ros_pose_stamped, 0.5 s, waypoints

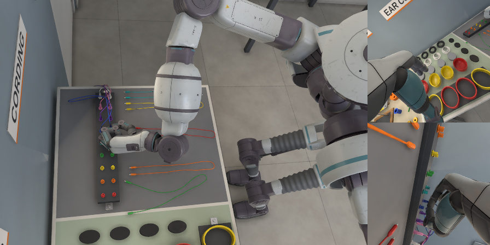R 809 -63 51, 41 -83 -38, 90 43 2, 0, tips 25 48 133, 28 68 136, 9 55 81. L 435 518 253, 0 0 -100, -100 0 0, 119, tips 21 14 152, 30 -130 154, 6 -130 154. Base. Camera 805 437 1068, -22 -44 -87, -98 11 19
right_pose: {position: {x: 0.8092, y: -0.0629, z: 0.0509}, orientation: {x: 0.447, y: 0.699, z: -0.289, w: 0.477}}
right_gripper: {position: 0.0000}
right_thumb: {thumb_x: 0.0248, thumb_y: 0.0479, thumb_z: 0.1329}
right_index: {index_x: 0.0278, index_y: 0.0679, index_z: 0.1357}
right_middle: {middle_x: 0.0087, middle_y: 0.0555, middle_z: 0.0809}
left_pose: {position: {x: 0.4348, y: 0.5177, z: 0.2527}, orientation: {x: -0.707, y: 0.707, z: 0.000, w: 0.000}}
left_gripper: {position: 0.1190}
left_thumb: {thumb_x: 0.0214, thumb_y: 0.0136, thumb_z: 0.1519}
left_index: {index_x: 0.0299, index_y: -0.1296, index_z: 0.1536}
left_middle: {middle_x: 0.0058, middle_y: -0.1301, middle_z: 0.1545}
base: {forward: 0.0000, left: 0.0000, turn_left: 0.000}

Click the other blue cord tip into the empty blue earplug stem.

right_pose: {position: {x: 0.8074, y: -0.0604, z: 0.0349}, orientation: {x: 0.447, y: 0.699, z: -0.290, w: 0.477}}
right_thumb: {thumb_x: 0.0298, thumb_y: 0.0749, thumb_z: 0.1149}
right_index: {index_x: 0.0328, index_y: 0.0419, index_z: 0.1167}
right_middle: {middle_x: 0.0087, middle_y: 0.0554, middle_z: 0.0790}
left_pose: {position: {x: 0.4351, y: 0.5178, z: 0.2524}, orientation: {x: -0.707, y: 0.707, z: 0.000, w: 0.000}}
base: {forward: -0.0001, left: -0.0001, turn_left: 0.000}
